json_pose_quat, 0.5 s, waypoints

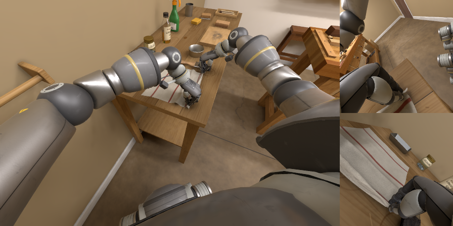R 672 -388 887, 1 0 -100, 67 74 1, 0, tips 13 34 105, 19 43 106, 3 41 105, -11 39 103, -23 40 92. L 493 -220 888, 1 1 -100, 67 74 2, 0, tips 11 -33 105, 15 -42 105, 4 -39 105, -11 -39 103, -23 -40 92. Camera 215 -25 1295, 53 -20 -82, -35 -94 0
{"right": {"position": [0.672, -0.388, 0.887], "rotation": [0.006, 0.358, 0.934, 0.003], "gripper": 0.000, "thumb": [0.013, 0.034, 0.105], "index": [0.019, 0.043, 0.106], "middle": [0.003, 0.041, 0.105], "ring": [-0.011, 0.039, 0.103], "little": [-0.023, 0.040, 0.092]}, "left": {"position": [0.493, -0.220, 0.888], "rotation": [0.004, 0.359, 0.933, 0.008], "gripper": 0.000, "thumb": [0.011, -0.033, 0.105], "index": [0.015, -0.042, 0.105], "middle": [0.004, -0.039, 0.105], "ring": [-0.011, -0.039, 0.103], "little": [-0.023, -0.040, 0.092]}}

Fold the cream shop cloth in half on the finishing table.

{"right": {"position": [0.692, -0.363, 0.934], "rotation": [0.023, 0.361, 0.932, 0.013], "thumb": [0.015, 0.050, 0.098], "index": [0.017, 0.034, 0.102], "middle": [0.003, 0.039, 0.104]}, "left": {"position": [0.514, -0.196, 0.935], "rotation": [0.003, 0.358, 0.934, 0.006], "thumb": [0.014, -0.051, 0.098], "index": [0.017, -0.030, 0.100], "middle": [0.004, -0.035, 0.103], "ring": [-0.010, -0.039, 0.102]}}
